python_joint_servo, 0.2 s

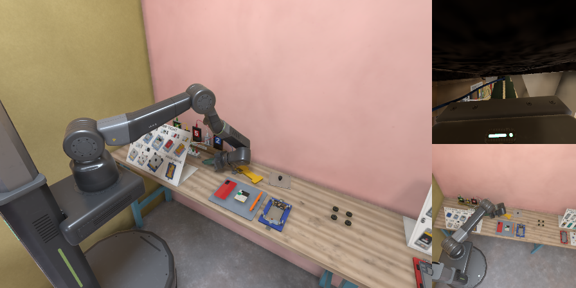R joints 31 85 47 45 98 35, 546 -163 15, -13 90 -42, -99 -15 0, 5. Torso joints 439. Base. Camera -229 -712 711, 72 45 -52, 54 -84 2
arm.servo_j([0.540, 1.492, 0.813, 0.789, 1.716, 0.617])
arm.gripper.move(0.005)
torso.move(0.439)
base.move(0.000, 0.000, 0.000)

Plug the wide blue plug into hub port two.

arm.servo_j([0.529, 1.458, 0.852, 0.760, 1.668, 0.631])
arm.gripper.move(0.000)
